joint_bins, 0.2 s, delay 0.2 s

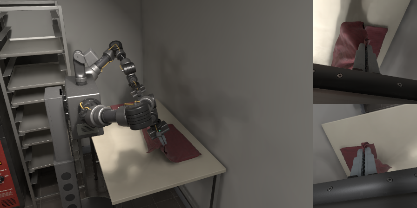R joints 133 60 -126 140 -70 -6 72, 437 -364 273, 37 2 -93, -93 -4 -38, 3. L joints 124 32 -123 131 -64 -8 96, 494 237 262, 37 1 -93, 93 3 37, 3. Torso joints 791. Base. Camera -16 -1478 1079, 31 85 -43, 94 -34 1

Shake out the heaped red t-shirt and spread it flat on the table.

128 128 128 128 128 128 128 0 128 128 128 128 128 128 128 0 128 128 128 128
